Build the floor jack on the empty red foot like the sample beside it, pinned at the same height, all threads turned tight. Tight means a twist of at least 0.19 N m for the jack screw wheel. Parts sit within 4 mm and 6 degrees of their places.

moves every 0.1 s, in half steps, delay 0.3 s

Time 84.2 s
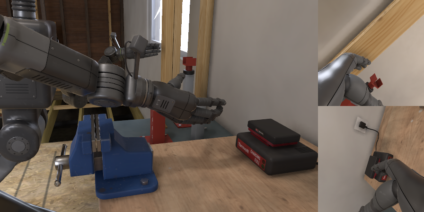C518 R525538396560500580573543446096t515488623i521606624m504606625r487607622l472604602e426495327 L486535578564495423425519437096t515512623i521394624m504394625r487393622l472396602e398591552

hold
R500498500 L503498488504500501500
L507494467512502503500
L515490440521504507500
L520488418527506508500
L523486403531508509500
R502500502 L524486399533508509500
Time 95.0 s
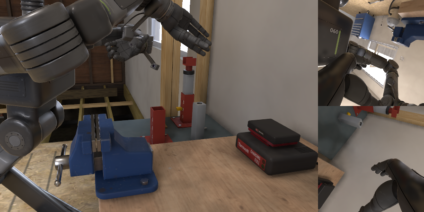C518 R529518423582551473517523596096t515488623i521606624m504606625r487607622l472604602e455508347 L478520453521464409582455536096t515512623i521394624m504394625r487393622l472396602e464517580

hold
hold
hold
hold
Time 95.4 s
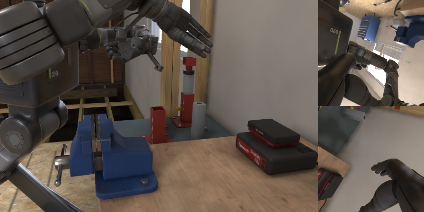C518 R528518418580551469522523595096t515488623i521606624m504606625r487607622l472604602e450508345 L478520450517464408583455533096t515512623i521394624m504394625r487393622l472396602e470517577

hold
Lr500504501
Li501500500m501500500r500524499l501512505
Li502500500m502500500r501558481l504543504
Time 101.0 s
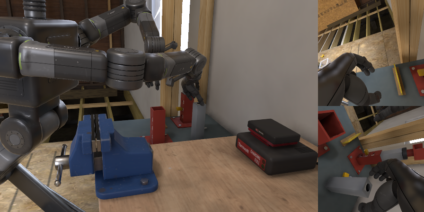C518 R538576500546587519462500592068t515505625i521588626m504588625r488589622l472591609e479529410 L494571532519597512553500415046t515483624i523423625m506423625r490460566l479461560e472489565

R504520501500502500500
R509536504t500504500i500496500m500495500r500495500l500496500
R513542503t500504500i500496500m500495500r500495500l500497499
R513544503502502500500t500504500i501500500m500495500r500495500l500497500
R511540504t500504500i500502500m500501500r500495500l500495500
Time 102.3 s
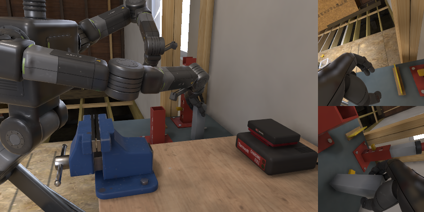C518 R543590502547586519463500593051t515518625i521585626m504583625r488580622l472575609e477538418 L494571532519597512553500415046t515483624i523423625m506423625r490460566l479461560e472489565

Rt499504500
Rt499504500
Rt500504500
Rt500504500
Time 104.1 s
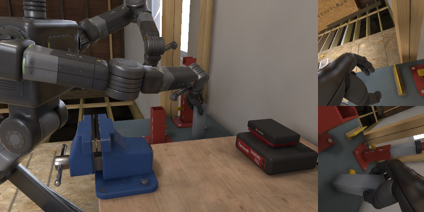C518 R543590502547587519463500593036t516531624i521583625m504581625r487579621l472579609e477538418 L494571532519597512553500415046t515483624i523423625m506423625r490460566l479461560e472489565

Rt500519493
R497486497
R497464497e507474494
R499436488t500521492
R500416473500500498500t500525490i499485498m500492498r500495499
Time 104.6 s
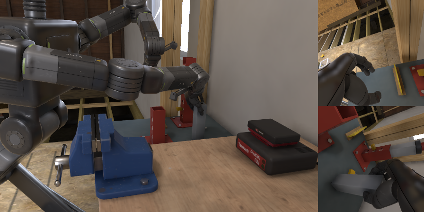C518 R543590502546587519463500593036t516531624i521583625m504581625r488579622l472579609e477538418 L494571532519597512553499415046t515483624i523423625m506423625r490460566l479461560e472489565

R501410451t500528489i499483498m500491498l501499500
R504414429t500529488m500490498r500494499
R509422414498500500500e502460436 L505504495
R510428409e498460437 L521518493500498500500
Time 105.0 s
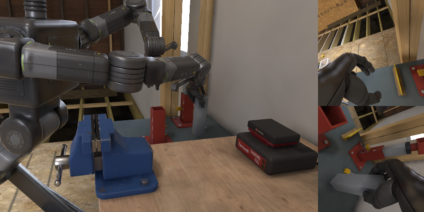C518 R543576497547586518463501593036t517531624i521583625m504581625r488579622l472579609e479529411 L494571532519597512553499415046t515483624i523423625m506423625r490460566l479461560e472489565

R510426409e496460439 L541534491500496500500
R510428409498500500500e493466444 L559550487500494500500
R510426408e492468448 L572560484500492500500
R510428408498498498500e489468453 L576562481502492500500e547556454
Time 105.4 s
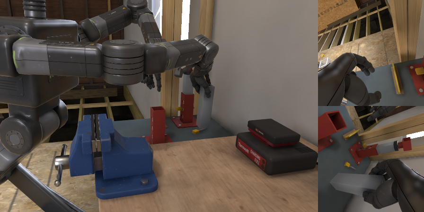C518 R545562480547587517463502593035t516531624i521582625m504581625r487579622l473578609e479522397 L498574531519597512554500416046t515483624i523423625m506423625r490460566l479461560e475491563

R508430410498498498500e488468458 L578564482502492500500e545564455
R507430412e490468465 L578566482500492498500
R505438423498500500500e492472475 L578566482500492498500
R504448438e492476481 L580564480500492498500
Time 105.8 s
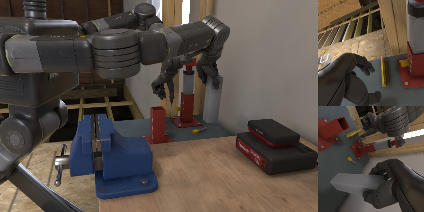C518 R548549462547587516462504593035t516531624i521582625m504581625r487579622l473578609e477515387 L514587527517597514559501419046t515483624i523423625m506423625r490460566l479461560e485501553

R501468459t499529488 L578564480500492498500
R500480482 L574560483500494498500e524578441
L564554485500494498500e516578445
L549542489
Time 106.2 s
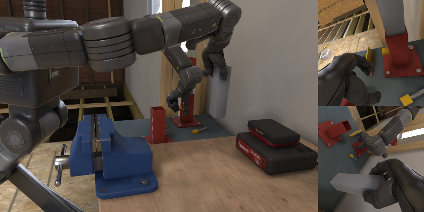C518 R550540450547587515462504593035t516531624i521582625m504581625r487579622l473578609e475511382 L528599524517597515563501423046t515483624i523423625m506423625r490460566l479461560e490510544

L531526493500496498500
L513508495
hold
hold
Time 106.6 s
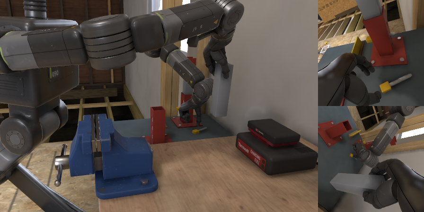C518 R550539449547587515462504593035t516531624i521582625m504581625r487579622l473578609e475510382 L540610522516597515566501425046t515483624i523423625m506423625r490460566l479461560e494524533

Rt498529488
L498498500
hold
L500506502t500495500i500504500m500504500
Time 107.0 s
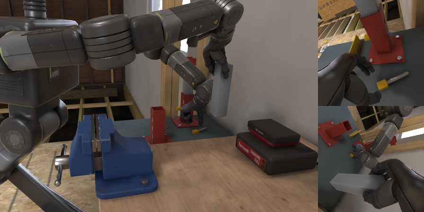C518 R550539449547587515462505593035t516531624i521582625m504581625r487579622l473578609e475510382 L541611522517597515567500426046t515483624i523423625m506423625r490460566l479461560e494525531

L503524503
L505540505i500504500m500504500
L505546505500502500500t500497500i500504500m500504500
L503538505t500497500i500504500m500504500
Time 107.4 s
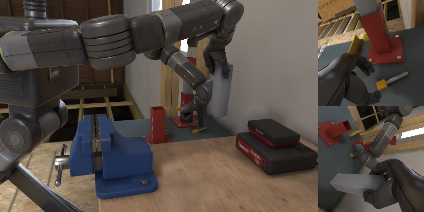C518 R550539449547587515462505593035t515531624i521582625m504581625r487579622l473578609e475510382 L542613522517597515567500426040t515480624i523426625m506426625r490460566l479461560e494527530

L501520504i500504500m500504500
Lt500497500i500504500m500504500
Lt500497500i500504500m500504500
Lt500497500i500504500
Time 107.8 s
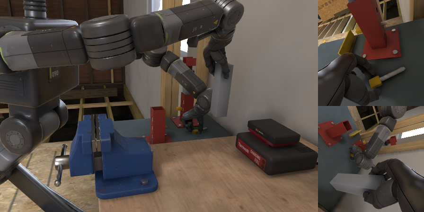C518 R550539449547587515462505593035t515531624i521582625m504581625r487579622l473578609e475510382 L543621523516597515566501425032t515477624i523430625m506430625r490460566l479461560e494533527

Lt500497500i500504500m500504500
Lt499497500i500504500
Lt499497500i500504500m500503501
Lt500496500i500504500m500504501
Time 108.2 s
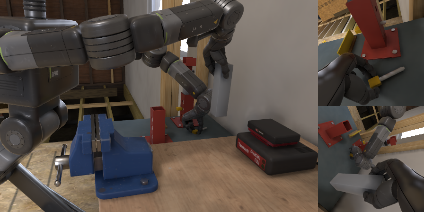C518 R550539449547587515462505593035t515531624i521582625m504581625r487579622l473578609e475510382 L543621523517597515566500425024t516474624i523435625m506434624r490460566l479461560e494533527

L498498498t500501500i500499500
Lm500502500
Lt501492498i500504499m499503499r500500499l500500499
Lt502482495i499509498m499506497r500500497l501500497
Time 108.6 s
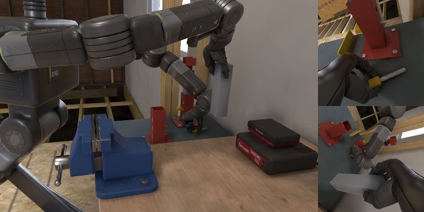C518 R550539449547587515462505593035t515531624i521582625m504581625r487579622l473578609e475510382 L543620523516597515566501425020t515472624i524438626m507437626r490460566l479461560e494533527

Lt502477493i498511497m499509496
Lr500500497l501499497
Li498511496r500500497l501500497
Lm500509496r500500497
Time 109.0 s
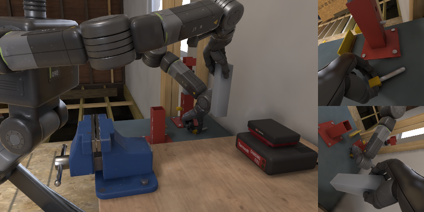C518 R550539449547587515462504593035t515531624i521582625m504581625r487579622l473578609e475510382 L543620523517597515566500425017t515470624i524438625m506438625r490460564l479461558e494533527

Rt498528488r501494499 L498496498r500500497l500500498
L496476499
L496448499t501485496i500508498m499506498r500499497l500500498
L489420496t501486496i500507498l500499498
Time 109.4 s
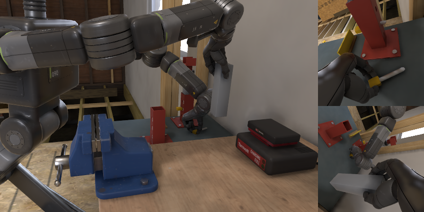C518 R550539449547587515462505593035t515531624i521582625m504581625r487579622l473578609e475510382 L543620523517597515566500425017t515470624i523439625m506438625r490460561l479461555e494533527

L477404491500502500500r500499498
L466394485500506500500t502483495i498509497m500507497r499499498l500499499
L457390483500508500500t502481494m500508496l500499499
L453392482502508500500t502479493i498511496m500509496r500499499
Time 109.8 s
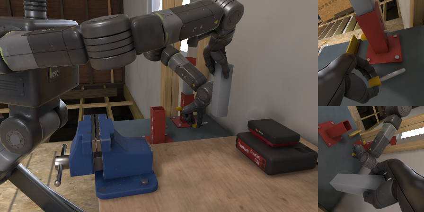C518 R550539449547587515462505593035t515531624i521582625m504581625r488579622l473578609e475510382 L541608522517597515566500425017t515470624i524438625m506438625r490459558l479460552e494523533

L452392480502508500500r500498499l500499499e485428524
L445398476500508500500
L438404471500510500500
L425416466502512500500
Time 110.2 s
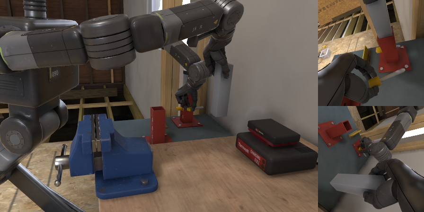C518 R550539449547587515462505593035t515531624i521582625m504581625r488579622l473578609e475510382 L533586519518597514561500421017t514470624i524439625m506438625r490458556l478459551e491508541

L413428462502514500500
L402448459502516500500e483448498
L397466454500516500500e485444481
L390482451500518500500e491454469
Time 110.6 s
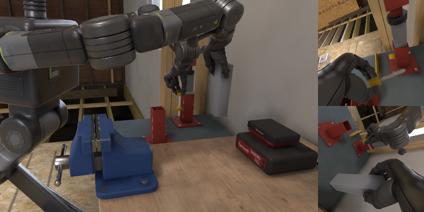C518 R550539449547587515462504593035t515531624i521582625m504581625r488579622l473578609e475510382 L519569512520597513554500416017t514470624i524439625m506438625r490457556l478458551e487497545

L390494449502518500500
L390498449502518500500
L390502449500518500500
L390512451500518500500
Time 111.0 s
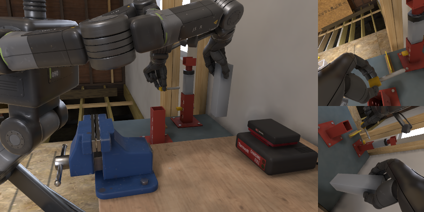C518 R550539449547587515462504593035t515531624i521582625m504581625r488579622l473578609e475510382 L498565503523597511543500410017t514470624i524439625m506438625r490457556l478458551e485487541

L395526454500518500500e516502416
L408552457500516500500e521522405
L422576464500512502500e531556411
L450598477500506502500e532582425
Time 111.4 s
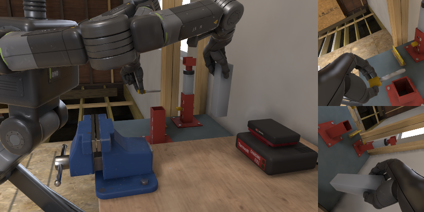C518 R550539449547587515462505593035t515531624i521582625m504581625r488579622l473578609e475510382 L477567494526596509532500405017t514470624i524439625m506438625r490457556l478458551e487486528

Re500502502 L475608489498504500500e527592449
L493610497498502500500e525602476
L498604500e520618498
L512580506e514590517
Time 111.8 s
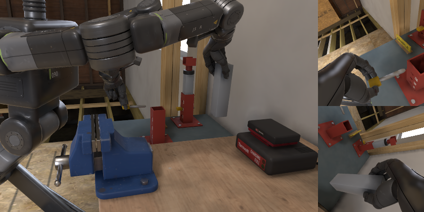C518 R550539448547587515462504593035t515531624i521582625m504581625r488579622l473578609e475511382 L467583489526596508526501403017t514470624i524439625m506438625r490457556l478458551e491495515

L525544509e506544525
L524516507
hold
L500498500
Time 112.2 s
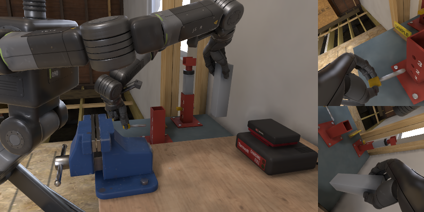C518 R550539449547587515462504593035t515531624i521582625m504581625r488579622l473578609e475511382 L469602490526596507526501403017t514470624i524439625m506438625r490457556l478458551e495516514

hold
hold
L498498500
L498498500498498500500
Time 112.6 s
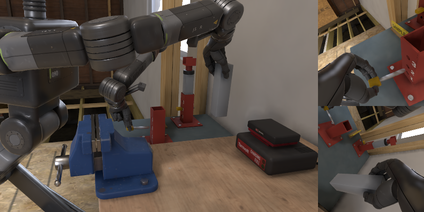C518 R550539448547587515462504593035t515531624i521582625m504581625r488579622l473578609e475511382 L471603490526596507526500403017t514470624i524439625m506438625r490457556l478458551e495517515

L500498502498496498500
hold
L500496502498496498500
L500496502e499510515
L502498502e502510518
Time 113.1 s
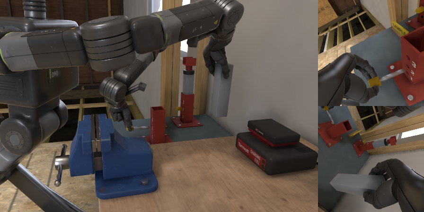C518 R550539448547587515462504593035t515531624i521582625m504581625r488579622l473578609e475511382 L471603490526596507527499404017t514470624i524439625m506438625r490457556l478458551e495516516

L500500502498498500500
L503498503498496498500
L505496503
L509496502
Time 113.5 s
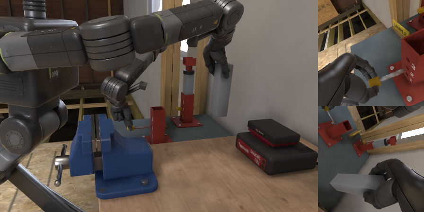C518 R550539449547587515462504593035t515531624i521582625m504581625r488579622l473578609e475511382 L472603490526596506528498404017t514470624i524439625m506438625r490457556l478458551e496518518

L509498502
L511498504
L509498504
L511498504t504480493i498511496
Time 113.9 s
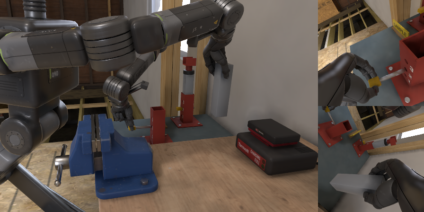C518 R550539449547587515462504593035t515531624i521582625m504581625r488579622l473578609e475511382 L473602491526596505530497405017t514470624i524439625m506438625r490457556l478458551e495517520

L509498504
L509498504
L509498504
L511498504
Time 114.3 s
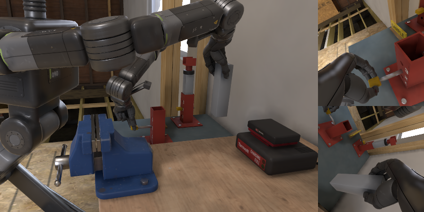C518 R550539449547587515462504593035t515531624i521582625m504581625r488579622l473578609e475511382 L476603491526596505530497405017t515470624i523439625m506438625r490457556l478458551e495517521

L509498504
L509496502
L509496502
L511498504
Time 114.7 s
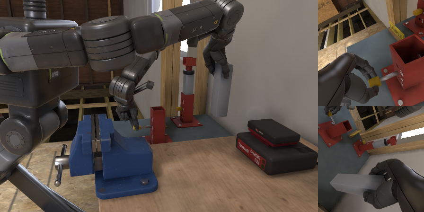C518 R550539449547587515462504593035t515531624i521582625m504581625r488579622l473578609e475511382 L478603492526596505530497405017t515470624i523439625m506438625r490457556l478458551e495516523

L511498504
L509498504
L509496502e498508511
L509498502t502480494m500508497e499512513
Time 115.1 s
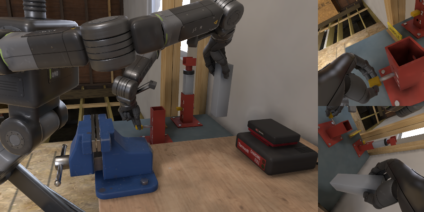C518 R550539449547587515462504593035t515531624i521582625m504581625r488579622l473578609e475511382 L480603493526596505530497405017t515470624i523439625m506438625r490457556l478458551e495516524

L509498504
L509498504
L511496504
L511498502
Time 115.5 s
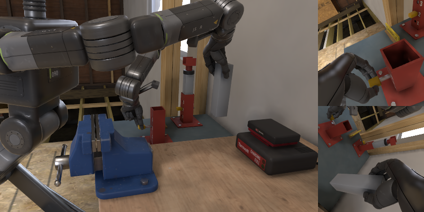C518 R550539449547587515462504593035t515531624i521582625m504581625r488579622l473578609e475511382 L483603493526596506530497405017t515470624i523439625m507438625r490457556l478458551e495517526

L509498502
L509498502
L509498504
L509498504
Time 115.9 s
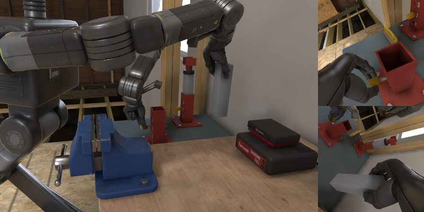C518 R550539449547587515462504593035t515531624i521582625m504581625r488579622l473578609e475511382 L485603494526596505530497405017t515470624i523439625m507438625r490457556l478458551e495516528

L509496504
R496494499 L509496502
L509498502
L507498503
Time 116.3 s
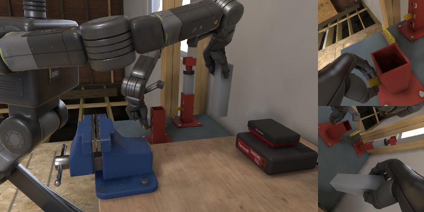C518 R550539449547587515462504593035t515531624i521582625m504581625r488579622l473578609e475511382 L488603495526596505530497405017t515470624i523439625m507438625r490457556l478458551e495516529

hold
hold
hold
L502498502t503484495i499509497m499507498
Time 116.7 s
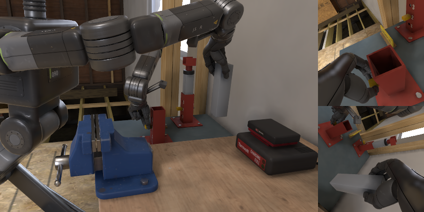C518 R550539448547587515462504593035t515531624i521582625m504581625r488579622l473578609e475511382 L489603495526596505530497405017t514470624i523439625m507438625r490457556l478458551e495516529

Lt501494498i500504499m500503499
Lt500501500i500499500m500499500
Lt500501500
Rt499527489i500484498m501490497r500495499l499500500 L500498500t501501500i500498500m500498500
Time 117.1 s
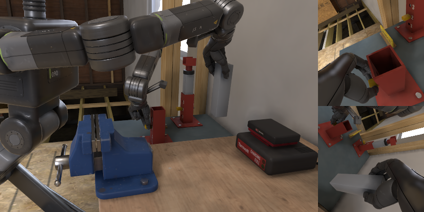C518 R550539448547587515462504593035t515531624i521582625m504581625r488579622l473578609e475511382 L489603495526596505530497405018t514471624i523439625m507438625r490457556l478458551e494516530

L498494498t501502500i500497500m500498500
L492476500t501504500i500493500m500495500r500501501l500500501
L486454501500500502500t501510500i500486500m500489500r500503503l500502504
L473444514498496509500t501510500i500487500m500488500r500502506l500501503
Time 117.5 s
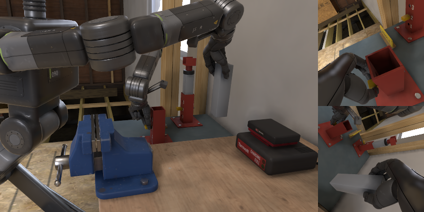C518 R550539448547587515462504593036t515531624i521582625m504581625r487579622l472579609e475511382 L490603495526596505530497405022t514473624i523437625m507436625r490457556l478458551e494516530

R492494502 L458452532495490515500i500492500r500500505l501502505
R481496515 L446472553493484522500t500503500r500500503l501500503
R464498533498500500500 L441492567490480527500r500500502l500500503
R445498554e498490492 L439504573491478531500m499500500r500500502l500500502
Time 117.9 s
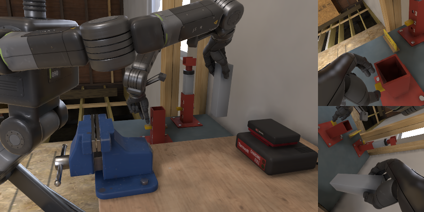C518 R550539448547587515462504593036t515531624i521582625m505581625r487579622l472579609e475511382 L485594498521598505533497406045t515483624i523423625m507423625r490459561l478460555e493510536

R431498567496502501500e497484495 L437506576491478531500r500500502
R422500573l501500500e498480498 L437506574491478531500r500500502
R420500574496502501500 L438506571489478531500r500500502l501500501
R420500573 L438508571491478531500
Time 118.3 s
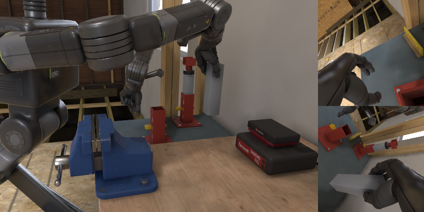C518 R541540458547588513463506593036t515531624i521582625m505581625r487579622l472579609e474509380 L472593512501600500546499411047t515484624i523422625m506423625r490459564l478460558e486512555

R421502575498500502500 L439508573491478531500r500501501
R422502573497500503500 L437508574491478531500l500501501
R420500574e504468536 L436506572491478531500
R420500574498500500500 L440508569490480529500
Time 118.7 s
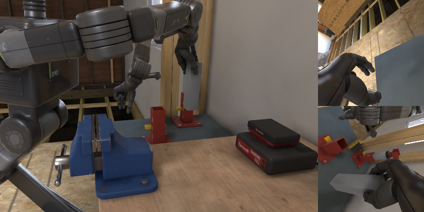C518 R525542473546588510464508593036t515531624i521582625m505581625r487579622l473579609e474506382 L460595526481598491559504419047t515484624i523422625m506423625r490459566l479460559e471515575

R420500572498500500500 L443506566492480528500e403526559
R423504569496502501500 L453506554493484524500e420524543
R432506563 L466504539496488517500e441516528
R452516544498500500500 L482500519e468508513
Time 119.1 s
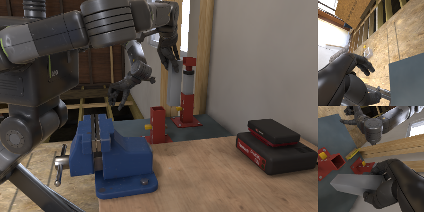C518 R512543486545589508464510593036t515531624i521582625m505581625r487579621l473579609e475501387 L449597539465592481568510427047t515484624i523422625m506423625r490460566l479461560e457519587

R472524521
R489520505
hold
L500498498500500500500
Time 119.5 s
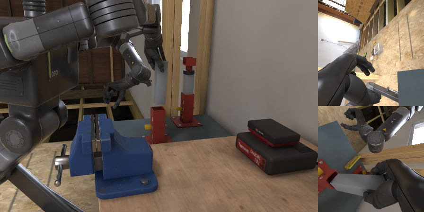C518 R500547498545589505464512593036t515531624i521582625m505581625r487579621l473579609e475497397 L442597546458587475572515432047t515484624i523422625m506423625r490460566l479461560e444522594

hold
hold
hold
hold
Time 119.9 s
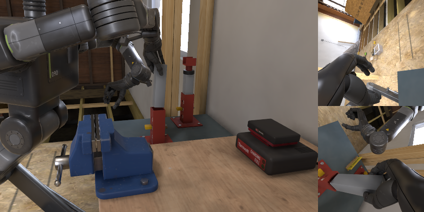C518 R500548498545589506464512593036t515531624i521582625m505581625r487579621l473579609e476498397 L443597545457587475571516432047t515484624i523422625m506423625r490460566l479461560e444522594

R497498497500502500500
R497502497500502502500
R498504498500502502500
R498504498500502502500
R498502500
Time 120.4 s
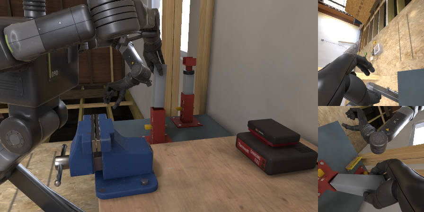C518 R500549498544589505465512593036t515531624i521582625m505581625r487579621l473579609e476498397 L442597545457587475572516432047t515484624i523422625m506423625r490460566l479461560e444522594

R499500504
R499496506500500500500
R499496504
R498498500502500500500
